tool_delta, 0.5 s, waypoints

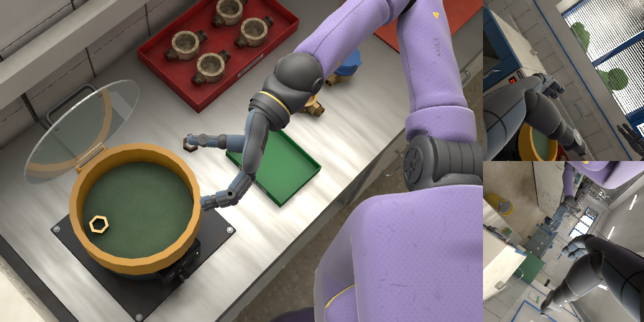R -11 813 349, -95 18 -24, 25 4 -97, 83, tips 17 -11 104, 26 92 107, 7 92 107. L -20 913 62, 1 -17 98, 100 -8 -3, 83, tips 17 11 104, 26 -92 107, 7 -92 107. Camera 1408, 5 91 41, 100 -6 0

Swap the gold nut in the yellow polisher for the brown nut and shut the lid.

R478467527494503625500 L501500500500500500500
